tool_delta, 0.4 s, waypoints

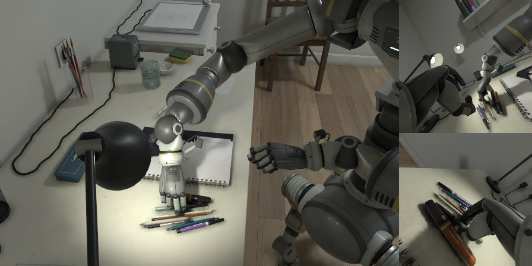R -50 713 616, 0 100 -1, 12 -1 -99, 12, tips 13 27 104, 20 52 105, 5 52 105, -8 34 55, -18 33 50. L 132 559 603, -66 74 15, 76 65 12, 14, tips 14 -21 91, 14 -58 91, 5 -37 62, -9 -34 56, -18 -33 50. Camera 725, 0 61 79, 100 0 0

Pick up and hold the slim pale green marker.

R500500505500500500488t500504500i500494500m500494500r500500500l500500500 L500499500500500500501t500500500i500499500m500500500r500499499l501500499
